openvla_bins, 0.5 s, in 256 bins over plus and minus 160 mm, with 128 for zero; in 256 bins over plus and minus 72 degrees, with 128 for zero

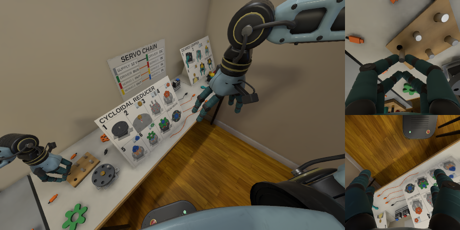R 140 -17 383, 0 65 76, -96 20 -17, 112, tips 19 -66 131, 19 66 131, -19 66 131, -19 -66 131. L -477 261 525, 5 76 64, 95 -25 21, 8, tips 19 11 131, 19 -13 131, -19 -6 131, -19 7 131. Base. Camera 629, 0 -65 -76

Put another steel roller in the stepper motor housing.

128 128 128 128 128 128 255 128 128 128 128 128 128 128 128 128 128 128 128 206 113 104 128 128 128 0 128 128 128 128 128 128 128 128 128 128 128 128 128 128 128
